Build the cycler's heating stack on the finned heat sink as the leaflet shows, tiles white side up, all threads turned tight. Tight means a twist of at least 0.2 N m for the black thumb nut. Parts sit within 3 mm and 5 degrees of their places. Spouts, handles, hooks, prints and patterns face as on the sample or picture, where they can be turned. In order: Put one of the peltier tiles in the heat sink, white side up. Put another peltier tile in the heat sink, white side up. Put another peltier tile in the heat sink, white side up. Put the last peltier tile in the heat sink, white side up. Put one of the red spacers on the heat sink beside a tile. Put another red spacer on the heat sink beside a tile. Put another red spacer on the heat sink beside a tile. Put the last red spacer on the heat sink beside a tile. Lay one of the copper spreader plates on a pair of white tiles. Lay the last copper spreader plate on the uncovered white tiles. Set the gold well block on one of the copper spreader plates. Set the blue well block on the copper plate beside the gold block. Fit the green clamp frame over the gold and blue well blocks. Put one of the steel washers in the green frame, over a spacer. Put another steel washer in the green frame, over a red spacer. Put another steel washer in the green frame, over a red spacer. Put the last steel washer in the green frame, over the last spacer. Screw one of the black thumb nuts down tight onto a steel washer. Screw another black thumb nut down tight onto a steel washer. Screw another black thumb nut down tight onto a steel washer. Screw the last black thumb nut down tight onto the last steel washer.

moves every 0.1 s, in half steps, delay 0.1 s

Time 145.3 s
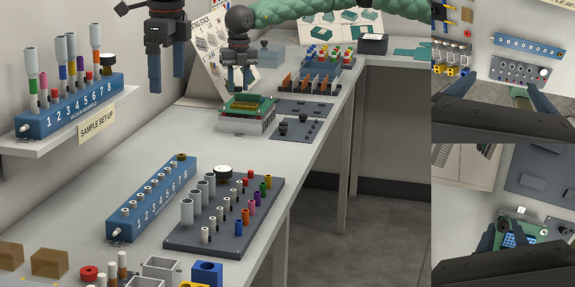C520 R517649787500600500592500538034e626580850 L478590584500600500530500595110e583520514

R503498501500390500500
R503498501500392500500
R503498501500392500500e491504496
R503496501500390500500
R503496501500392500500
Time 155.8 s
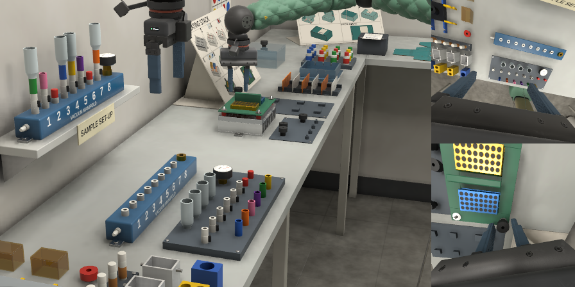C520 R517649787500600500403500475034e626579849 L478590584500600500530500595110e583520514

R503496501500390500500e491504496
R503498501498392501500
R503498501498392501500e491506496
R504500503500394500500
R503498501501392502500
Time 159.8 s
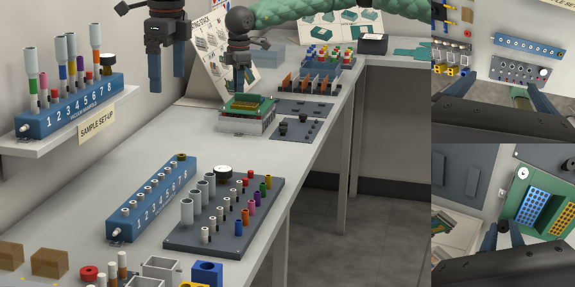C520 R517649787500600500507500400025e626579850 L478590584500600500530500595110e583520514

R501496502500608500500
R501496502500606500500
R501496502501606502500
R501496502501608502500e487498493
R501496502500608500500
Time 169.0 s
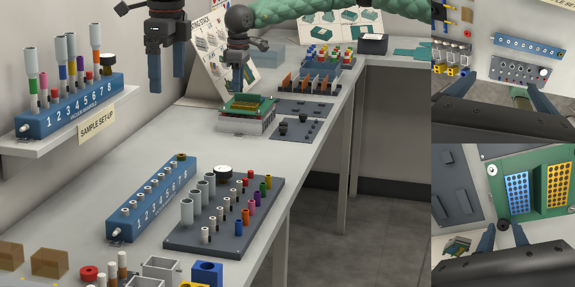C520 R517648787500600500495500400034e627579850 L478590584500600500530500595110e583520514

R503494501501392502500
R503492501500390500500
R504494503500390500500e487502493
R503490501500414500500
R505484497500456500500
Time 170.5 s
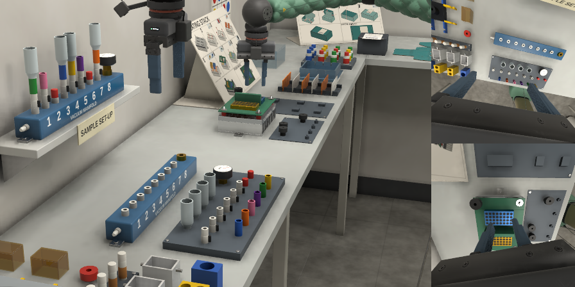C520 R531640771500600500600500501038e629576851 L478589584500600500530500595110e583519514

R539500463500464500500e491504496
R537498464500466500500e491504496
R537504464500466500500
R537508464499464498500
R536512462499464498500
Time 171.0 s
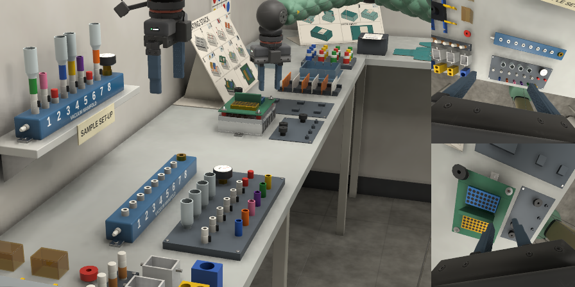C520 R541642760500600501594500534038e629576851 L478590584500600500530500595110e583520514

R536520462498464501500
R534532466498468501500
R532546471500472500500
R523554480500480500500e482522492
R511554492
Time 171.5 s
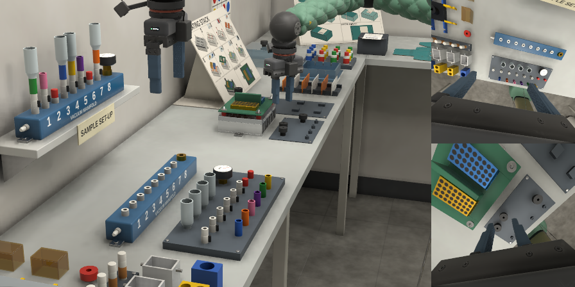C520 R550651751500600500579500561038e627581850 L478590584500600500530500595110e583519514

R503542501
R503530501
R503512501500500500500
R503502501
hold
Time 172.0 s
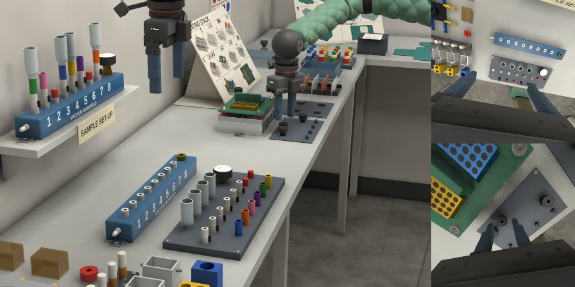C520 R550660751500600500578500562038e626584850 L478590584500600500530500595110e583519514

hold
hold
R500506500
R497512499
R500520500
R501522502
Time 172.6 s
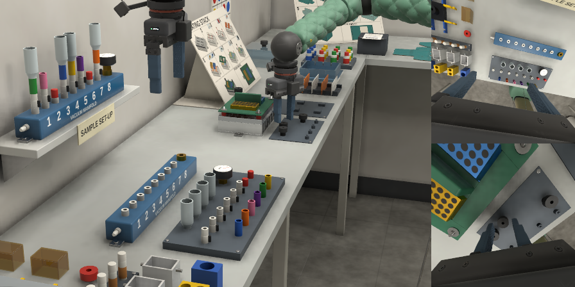C520 R549663750500600500578500562038e625586849 L478590584500600500530500595110e583519514

R503518501
R503510501
hold
hold
R503498501500500500477
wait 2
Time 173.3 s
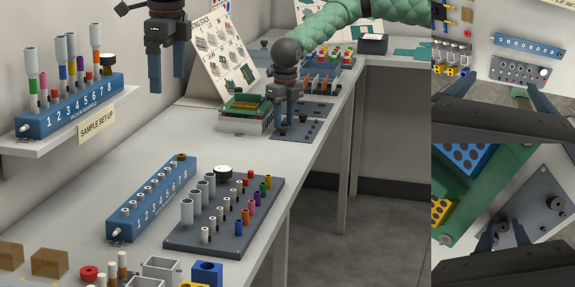C520 R549666750500600500578500562038e625587849 L478590584500600500530500595110e583519514

hold
hold
hold
R501496502
R501486502
R500470500
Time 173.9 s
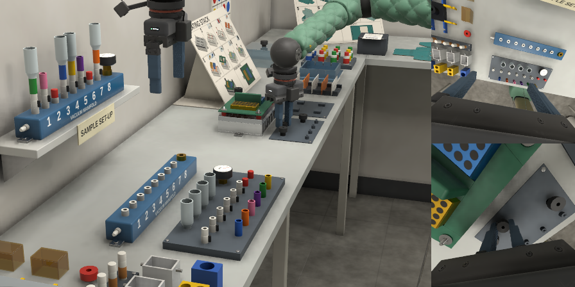C520 R549665750500600500578500562024e625587849 L478590584500600500530500595110e583519514

R496448500500494500500
R489430501500486500500e490466494 Le487498514
R476428502500476500500
R466440500500470500500
R462454501500466500500
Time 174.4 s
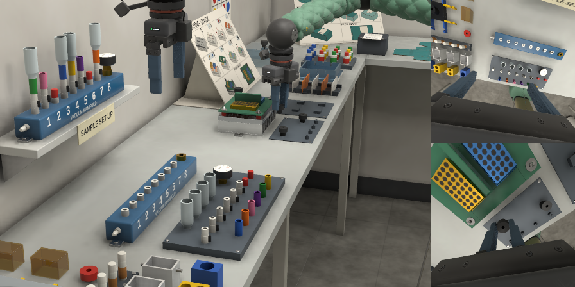C520 R544649750500600500567500574024e623579848 L478590584500600500530500595110e583519514

R462466501500464500500
R460474502498464501500
R462480502499466503500
R464484501501466502500
R462486501501466502500e469492481
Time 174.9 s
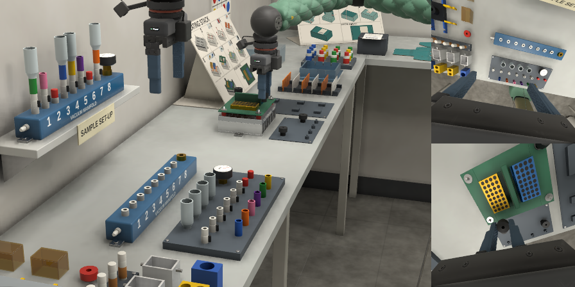C520 R533643750500600500538500592024e617577844 L478590584500600500530500595110e583519514

R462490501500466500500
R462492501500464500500
R462494502500466500500
R462496502501466502500
R464496501501466502500
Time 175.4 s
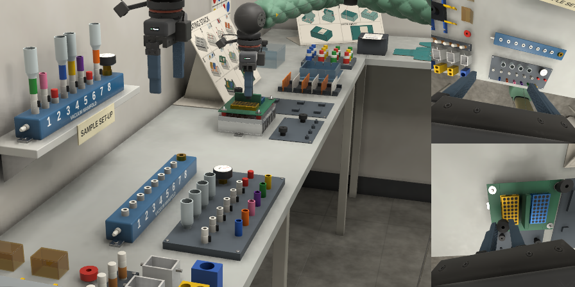C520 R521641750500600500506500600024e610576840 L478590584500600500530500595110e584520514

R462498502500464500500
R462500501500464500500
R462502501498466501500
R465504503499468503500e473504480
R471506502501472502500
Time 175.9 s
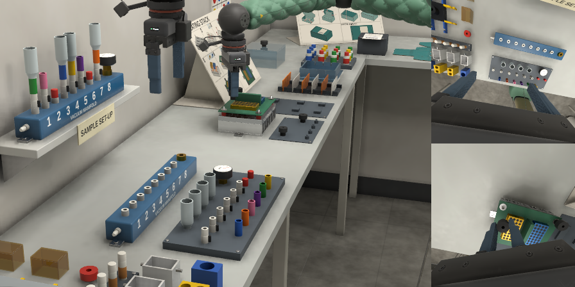C520 R510642751500600500474500596024e604577836 L478590584500600500530500595110e584519514

R478506501500478500500
R482508501500484500500
R491508500501490502500
R498508501
R501504502500498500500
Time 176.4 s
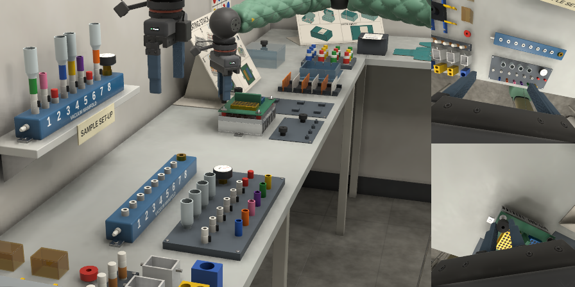C520 R506645750500600500461499592024e601578834 L478590584500600500530500595110e584519514

hold
R503498501
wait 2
R503502501
R504508500
R503510501
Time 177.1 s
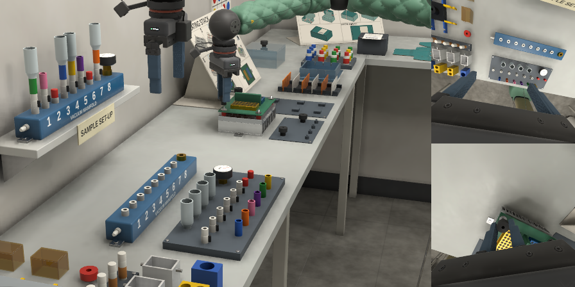C520 R506647750500600500460500592024e601579833 L478590584500600500530500595110e584519514

R503506501
R503504501
R503504501
R503502501
hold
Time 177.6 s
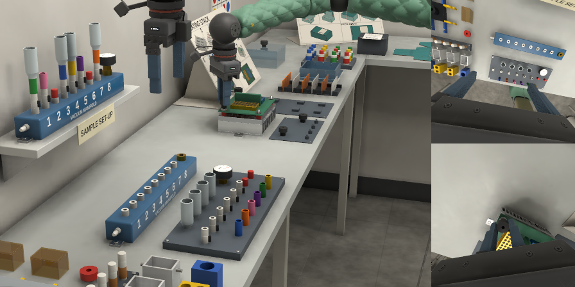C520 R506648750500600500460500592024e601580833 L478590584500600500530500595110e584519514

hold
R503500501498544501500
R503500501498590501500
R503500501500604500500e492500493
R503500501498606501500
R500500500498604501500
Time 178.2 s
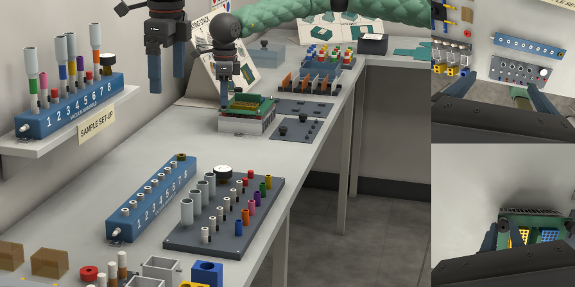C520 R506648750500600500522500598024e601579833 L478590584500600500530500595110e584520514

R501500502498606501500
R501500502498606501500e488504491
R501500502500608500500
R501500502500606500500
R501500502500606500500e492504493
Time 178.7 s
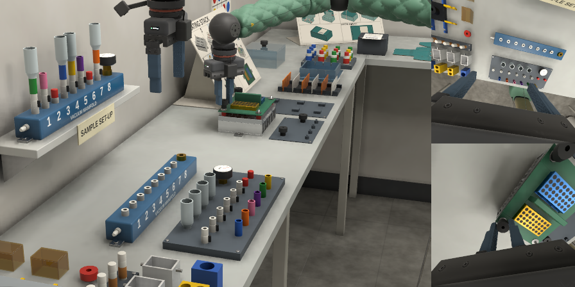C520 R506649750500600500594500534024e601579833 L478590584500600500530500595110e583519514

R501500502500606500500
R501500502500606500500
R501500502500606500500
R501500502500608500500e492498493
R501500502500606500500
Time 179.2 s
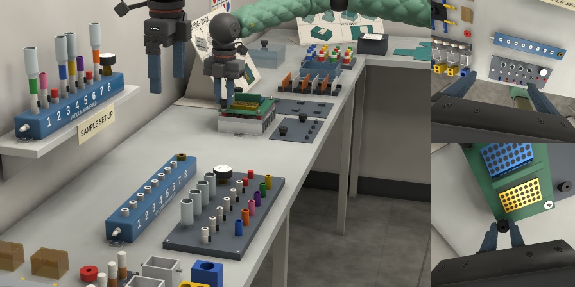C520 R506649750500600500579500439024e601578833 L478590584500600500530500595110e583519514

R501500502500606500500
R502500504501608502500
R504500503501606502500
R504500503500606500500e492500493
R504500503500604500500
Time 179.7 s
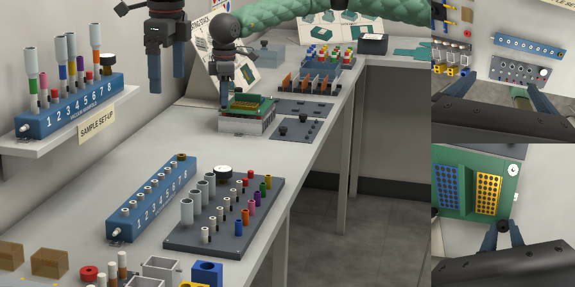C520 R506649750500600500491500400024e601578833 L478590584500600500530500595110e584519514

R503500501500606500500
R503500501500608500500
R503500501500606500500e492500493
R503500501500604500500
R503500501500606500500
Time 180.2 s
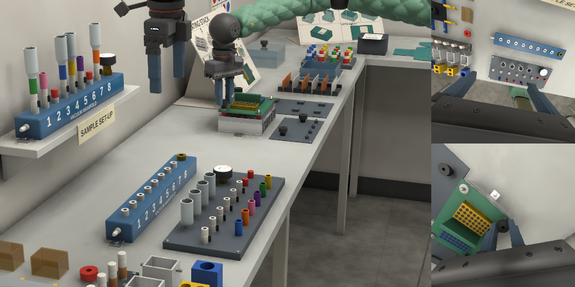C520 R506649750500600500411500454024e601577833 L478590584500600500530500595110e584520514

R503500501500604500500
R503500501500604500500e488502491
R503500501500600500500
R503500501500564500500
hold
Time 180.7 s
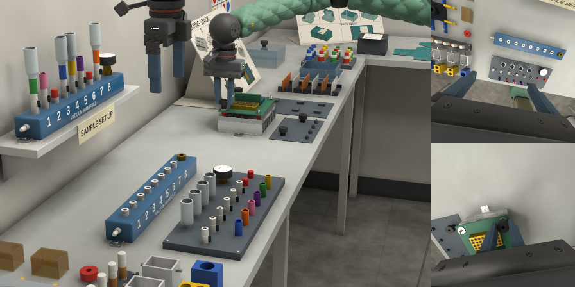C520 R506649750500600500410500544024e601577833 L478590584500600500530500595110e583519514

hold
hold
R503500501500454500510
R503500501500408500500e492504493
R503500501500390500500
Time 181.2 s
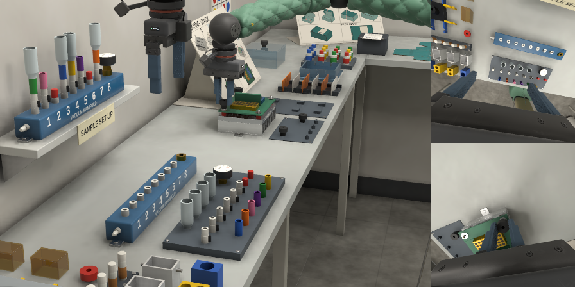C520 R506649750500600500404500526024e601576833 L478590584500600500530500595110e584519514

R503500501500390500500
R503496501500392500500
R504496503500394500500e493508495
R504496503500392500500
R503496501500392500500
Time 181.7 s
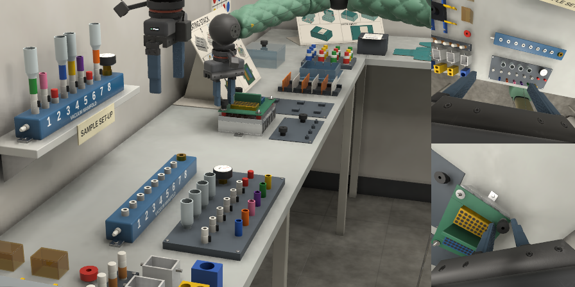C520 R506649751500600500428500431034e601578833 L478590584500600500530500595110e584519514

R503498501500392500500e492504493
R503496501500392500500
R503496501500392500500
R503496501500392500500
R501498502498390501500e493510495
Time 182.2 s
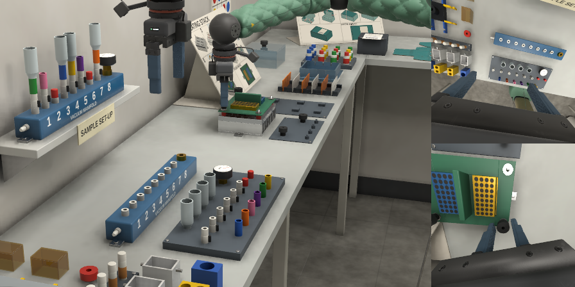C520 R506649750500600501522501402034e601579833 L478590584500600500530500595110e584520514

R501498502498392501500
R503498501500390500500
R503498501500390500500e488508491
R503496501500392500500
R503496501500392500500
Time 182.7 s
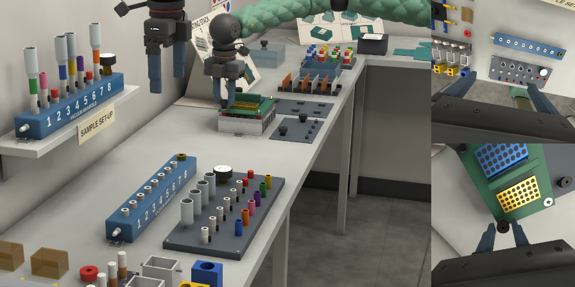C520 R506649751500600500595500468034e601579833 L478590584500600500530500595110e584519514

R503498501500390500500e492504493
R503496501501394502500
R503496501500392500500
R503498501500392500500
R503498501500392500500e488506491
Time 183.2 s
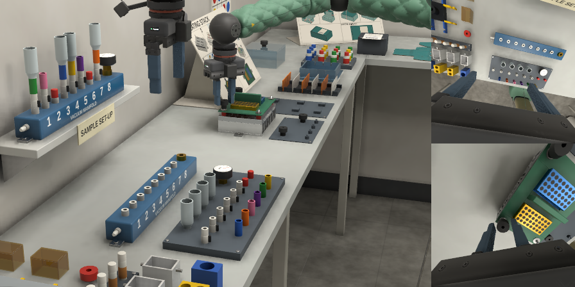C520 R506649750500600500576500565034e601580834 L478590584500600500530500595110e584519514

R503496501500394500500
R501496502500390500500
R504498503500392500500e492504493
R503496501500392500500
R503496501500406500481
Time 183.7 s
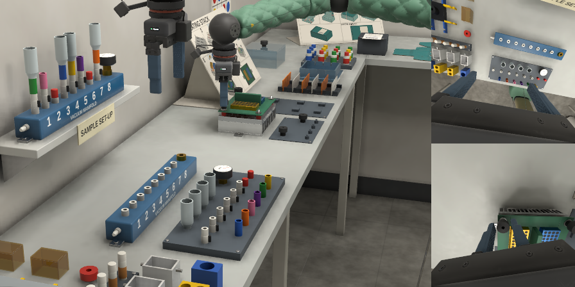C520 R506649750500600500483500599034e601580833 L478590584500600500530500595110e584520514

R503498501500484500500
R501498502500566500500
R503498501500600500500e492498493
R503498501500608500500
R503498501500608500500
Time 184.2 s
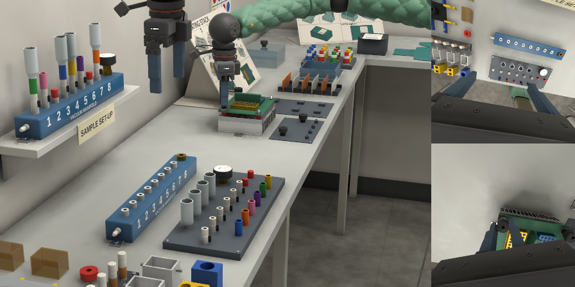C520 R506649750500600500509500600025e601579833 L478590584500600500530500595110e584520514

R503498501500610500500
R503498501500608500500
R503498501500610500500e492498493
R503498501500608500500
R503498501500608500500
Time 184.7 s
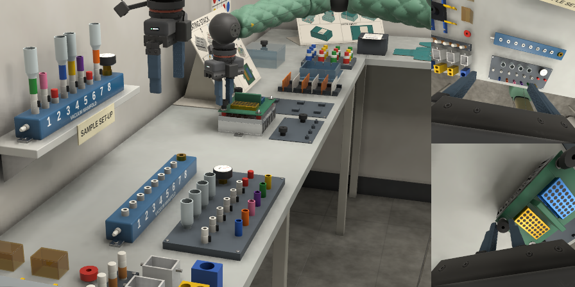C520 R506649750500600500590500543025e601579833 L478590584500600500530500595110e584520514

R503498501500610500500
R503498501500606500500
R503498501500608500500e488502491
R503498501500610500500
R503498501500610500500
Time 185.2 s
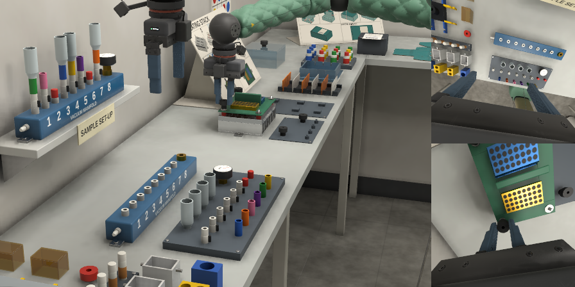C520 R506649750500600500583500445025e601579833 L478590584500600500530500595110e584519514

R503498501500608500500e492502493
R503498501500606500500
R503498501500606500500
R503498501500608500500e488504491
R503498501500610500500
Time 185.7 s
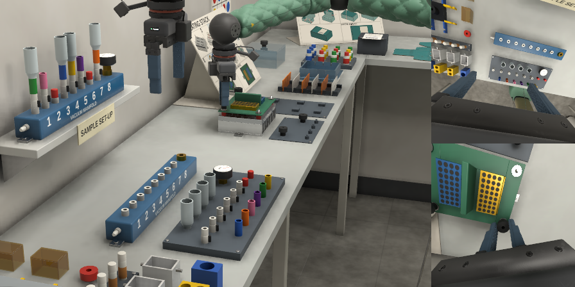C520 R506649750500600500497500400025e601578833 L478590584500600500530500595110e584519514

R503498501500610500500e492498493
R503498501500608500500
R503498501500608500500
R503498501500610500500
R503498501500608500500e492498493
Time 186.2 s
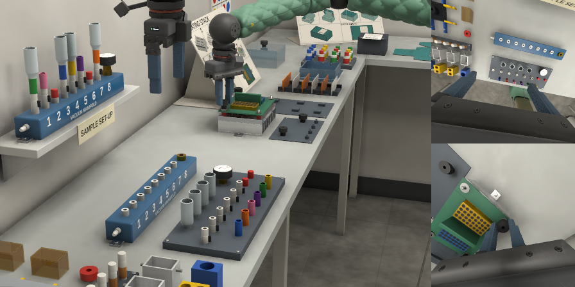C520 R506649750500600500412500452025e601577833 L478590584500600500530500595110e584519514

R503498501500608500500
R503498501500608500500
R503498501500600500500
R503498501500562500500
R503498501500520500500
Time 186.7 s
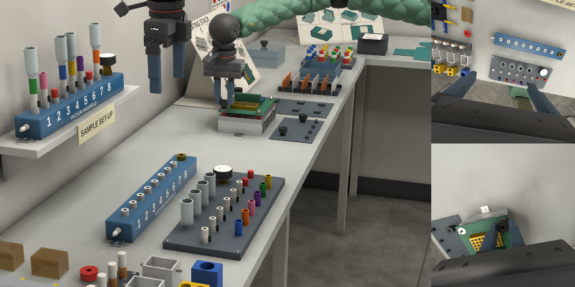C520 R506649750500600500410500544025e601577833 L478590584500600500530500595110e584519514

hold
hold
R503498501500454500510e492500493
R503498501500410500500
R503498501500394500500
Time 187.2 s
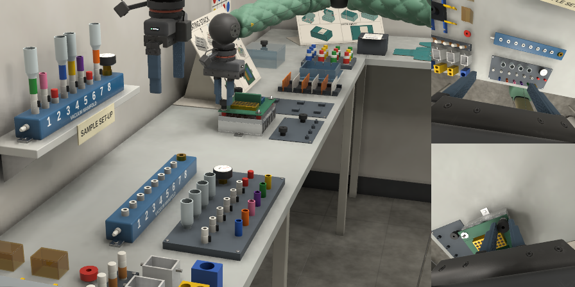C520 R506649750500600500403500526032e601576833 L478590584500600500530500595110e584519514

R501496502500392500500
R502496504500394500500e493510495
R504498503498392501500
R503498501498390501500e492504493
R503498501500390500500
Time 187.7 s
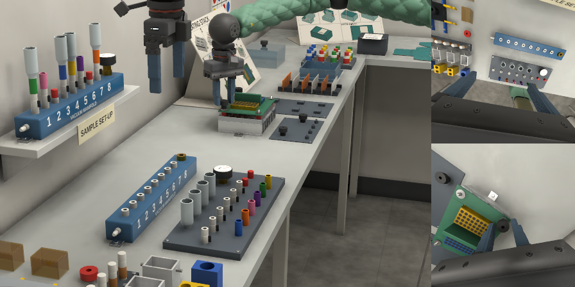C520 R506649751500600500427500431035e601577833 L478590584500600500530500595110e584519514

R503496501501392502500
R503496501500394500500
R503498501500392500500e488506491
R503498501500390500500
R503496501500392500500
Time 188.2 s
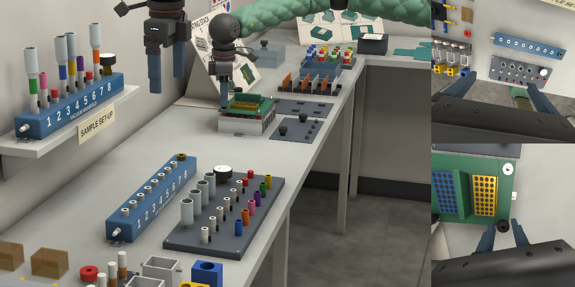C520 R506649750500600500521500402035e601578833 L478590584500600500530500595110e584519514

R503498501498392501500
R503498501498394501500e492504493
R503498501500392500500
R503496501500392500500
R503496501500392500500
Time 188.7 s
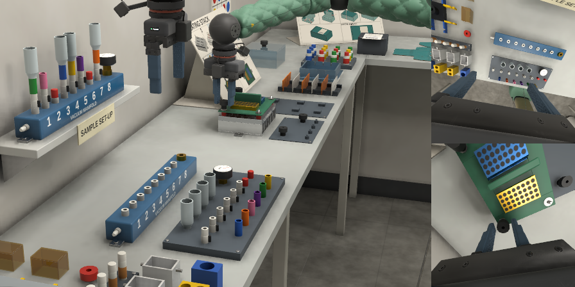C520 R506649750500600500595500468035e601579833 L478590584500600500530500595110e584520514

R503498501500390500500e493508495
R503498501500392500500
R501498502500394500500
R501498502500390500500e492504493
R503496501500392500500
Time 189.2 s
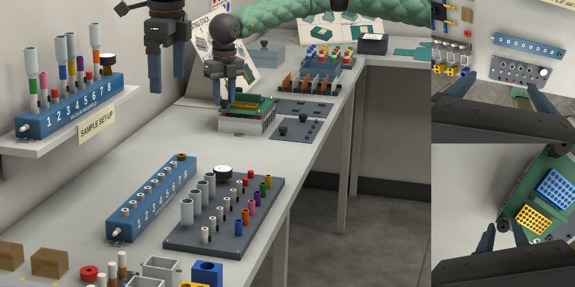C520 R506649750500600500577500564035e601579833 L478590584500600500530500595110e584519514

R503496501500390500500
R503498501500392500500
R504498503500392500500e492504493
R504496503500394500500
R503496501500406500481
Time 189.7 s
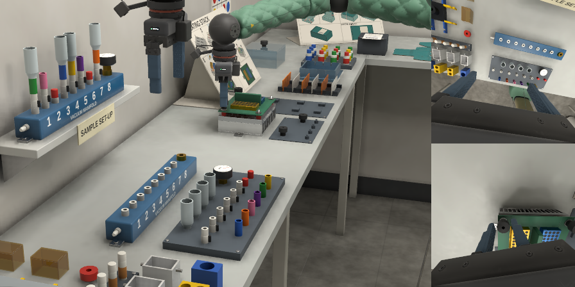C520 R506649751500600500485500599035e601580833 L478590584500600500530500595110e584520514

R503498501500480500500
R503498501500566500500e493504495
R503498501498604501500
R503498501500608500500
R503498501500608500500e492502493
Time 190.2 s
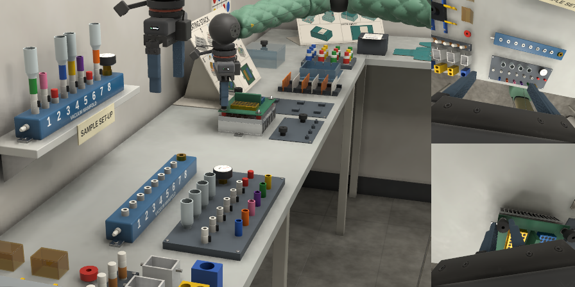C520 R506649750500600500511500599025e601580833 L478590584500600500530500595110e584519514

R503498501500608500500
R503498501500610500500
R503498501500608500500e492500493
R503498501500606500500
R503496501500606500500
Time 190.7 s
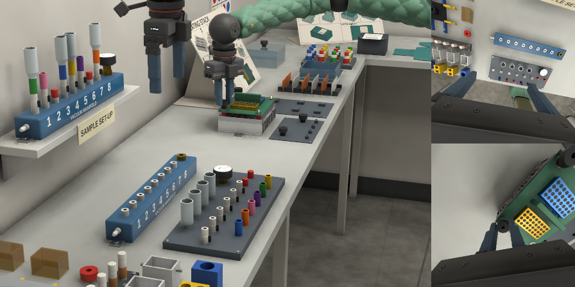C520 R506649750500600500591500542025e601579833 L478590584500600500530500595110e584520514

R503496501500608500500
R503498501500608500500e488502491
R503498501500610500500
R503498501500610500500
R503498501500610500500
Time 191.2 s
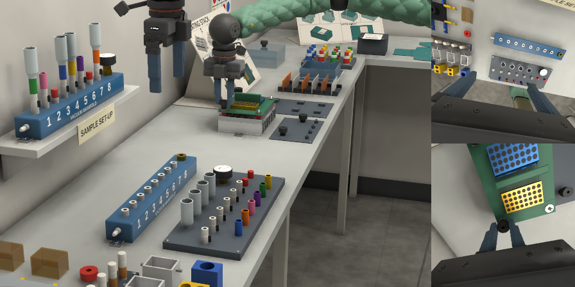C520 R506649750500600500583500445025e601579833 L478590584500600500530500595110e584519514

R503496501500608500500e492502493
R503498501500606500500
R503498501500608500500e492500493
R503498501500610500500
R503498501500610500500
